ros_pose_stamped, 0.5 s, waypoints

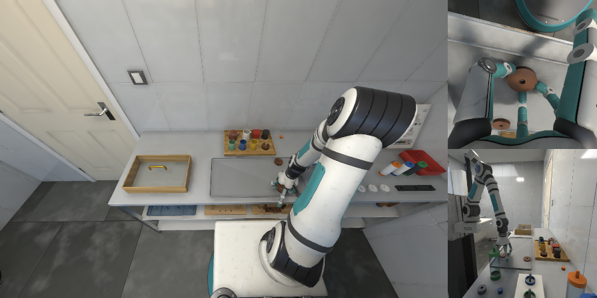R 391 -153 18, 0 0 -100, 67 75 0, 50, tips 0 -33 145, 108 -35 133, 20 27 146, -19 27 146, -107 -35 134. Base. Camera 18 185 820, 64 -1 -77, -1 -100 0
pose: {position: {x: 0.3912, y: -0.1534, z: 0.0179}, orientation: {x: 0.356, y: 0.934, z: 0.002, w: 0.000}}
gripper: {position: 0.0504}
thumb: {thumb_x: 0.0000, thumb_y: -0.0327, thumb_z: 0.1454}
index: {index_x: 0.1080, index_y: -0.0348, index_z: 0.1335}
middle: {middle_x: 0.0199, middle_y: 0.0270, middle_z: 0.1458}
ring: {ring_x: -0.0195, ring_y: 0.0271, ring_z: 0.1458}
little: {little_x: -0.1075, little_y: -0.0350, little_z: 0.1337}
base: {forward: 0.0000, left: 0.0000, turn_left: 0.000}

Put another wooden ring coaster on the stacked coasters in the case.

pose: {position: {x: 0.3989, y: -0.1525, z: 0.0332}, orientation: {x: 0.349, y: 0.937, z: 0.001, w: -0.001}}
gripper: {position: 0.0354}
thumb: {thumb_x: 0.0000, thumb_y: -0.0261, thumb_z: 0.1437}
index: {index_x: 0.0976, index_y: -0.0314, index_z: 0.1411}
middle: {middle_x: 0.0164, middle_y: 0.0218, middle_z: 0.1436}
ring: {ring_x: -0.0159, ring_y: 0.0219, ring_z: 0.1436}
little: {little_x: -0.0972, little_y: -0.0316, little_z: 0.1414}
